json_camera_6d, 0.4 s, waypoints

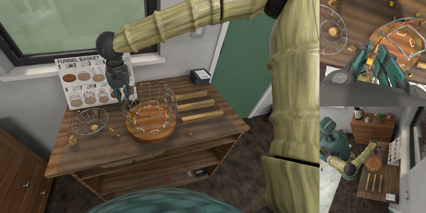R -165 -47 615, -3 63 78, 98 -14 16, 20. Base. Head -9 44. Camera 1458, 0 -71 -70
{"arm": {"position": [-0.165, -0.047, 0.615], "rotation": [-0.209, -0.765, 0.610, 0.977, -0.142, 0.157], "gripper": 0.020}, "base": [0.000, 0.000, 0.000], "head": [-0.159, 0.774]}

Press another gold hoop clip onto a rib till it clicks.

{"arm": {"position": [-0.165, -0.050, 0.612], "rotation": [-0.209, -0.766, 0.608, 0.977, -0.143, 0.156], "gripper": 0.029}, "base": [0.000, 0.000, 0.000], "head": [-0.159, 0.774]}
